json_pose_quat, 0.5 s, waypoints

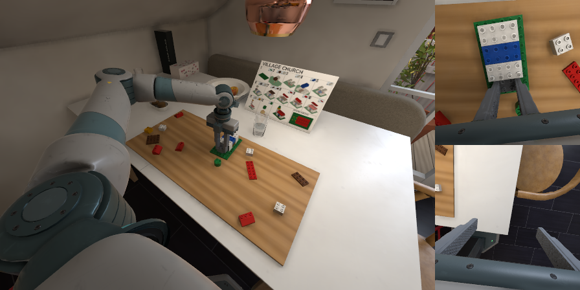R 420 -310 331, 0 0 -100, 0 -100 0, 128. L 559 378 38, 0 0 -100, 11 -99 0, 31. Base. Head 38 43. Camera 119 52 576, 57 45 -69, 62 -78 0
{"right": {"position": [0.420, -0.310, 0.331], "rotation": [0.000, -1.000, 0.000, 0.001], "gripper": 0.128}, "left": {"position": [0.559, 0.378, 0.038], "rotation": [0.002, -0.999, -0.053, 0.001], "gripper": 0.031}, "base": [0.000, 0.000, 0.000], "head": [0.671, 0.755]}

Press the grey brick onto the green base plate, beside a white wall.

{"right": {"rotation": [0.000, -1.000, 0.000, 0.002]}, "left": {"position": [0.559, 0.378, 0.026], "gripper": 0.000}}
